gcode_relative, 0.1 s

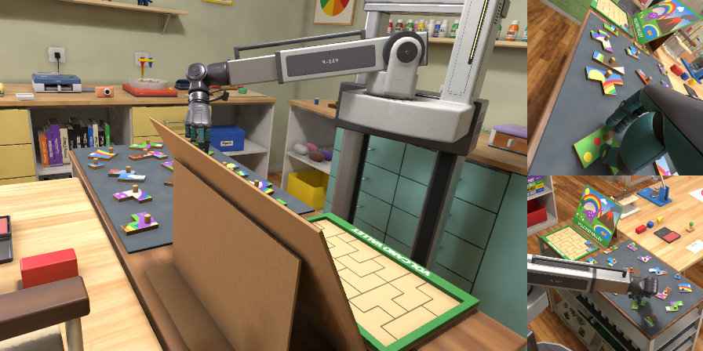R 439 -400 35, 0 0 -100, 65 76 0, 24, tips 15 28 122, 24 67 123, 6 67 123, -9 31 78, -18 32 70. Base. Camera 1194 398 360, -76 -56 -34, -62 78 9

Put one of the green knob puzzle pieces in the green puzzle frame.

G91 G1 X0.0 Y0.0 Z-1.1 A0.0 B0.0 C0.0 S24.7
